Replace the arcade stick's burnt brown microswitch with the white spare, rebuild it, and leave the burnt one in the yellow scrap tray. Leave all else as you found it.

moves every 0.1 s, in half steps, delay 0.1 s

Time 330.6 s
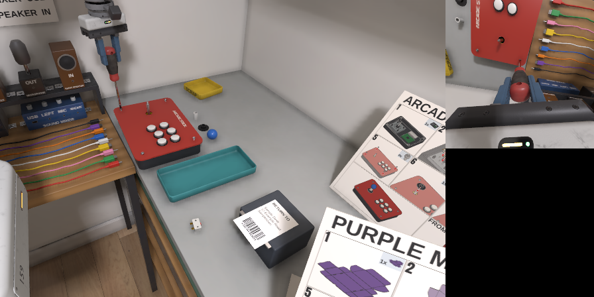C539 R425587448500600500440500420031e413483367

R500502500500384498500
R500502500500384498500
R500502500500384498500
R498502500498384498500
R498502500500384498500
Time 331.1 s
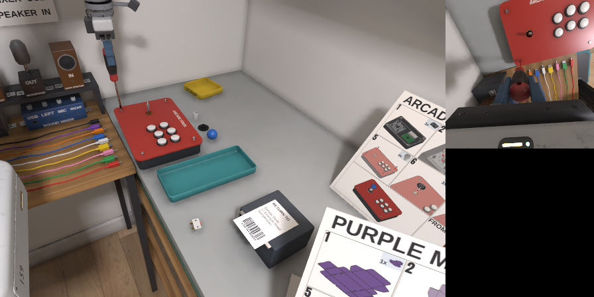C539 R424587448500600500543500410031e413483367

R500502500500392500500
R500502500500432500500
hold
hold
R500502500500500500500
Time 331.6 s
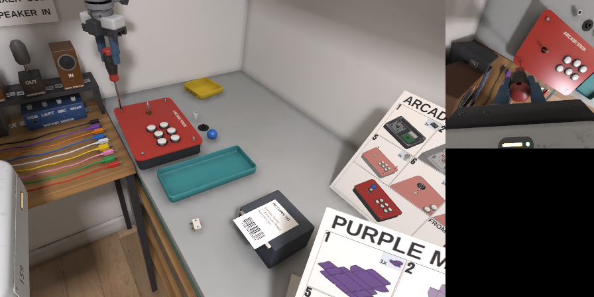C539 R424587448500600500592500461031e413484367

hold
hold
R500494500
R500488500500508500500
R500488500500546500500
